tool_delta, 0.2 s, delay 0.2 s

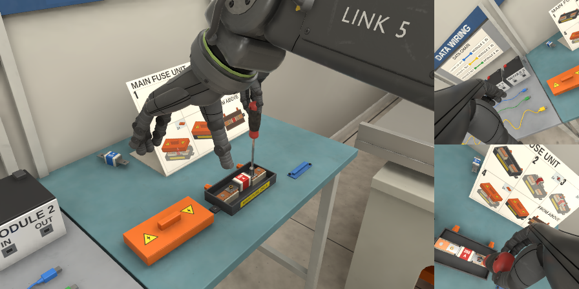R 94 406 854, 19 92 -33, -49 38 78, 27, tips 13 21 104, 17 60 105, 3 60 105, -11 54 102, -23 56 92. L -35 223 358, 0 100 0, 89 0 -46, 81, tips 13 10 103, 18 -89 104, 3 -90 105, -11 -90 102, -24 -88 86. Base. Camera 648, 0 51 86, 100 1 0

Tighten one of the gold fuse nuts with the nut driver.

R498500501500540602485t502516496i500489497m500493499r500500500l500500500 L500500500500500500500 B500500500
